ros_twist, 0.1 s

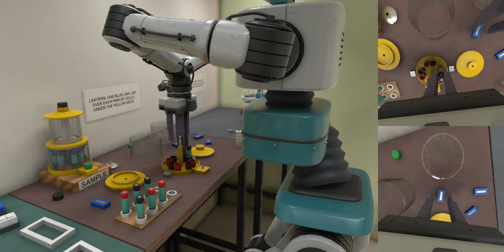R 502 -183 44, 0 0 -100, -42 -91 0, 42. L 384 -37 69, 0 0 -100, 0 -100 0, 16. Base. Camera -83 740 367, 48 -84 -25, -87 -49 -2

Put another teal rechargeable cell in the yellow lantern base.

right_twist: {linear: {x: 0.000, y: 0.000, z: 0.000}, angular: {x: 0.00, y: 0.00, z: 0.00}}
right_gripper: {position: 0.042}
left_twist: {linear: {x: 0.000, y: 0.000, z: -0.039}, angular: {x: 0.00, y: 0.00, z: 0.00}}
left_gripper: {position: 0.013}
cmd_vel: {linear: {x: 0.000, y: 0.000}, angular: {z: 0.00}}
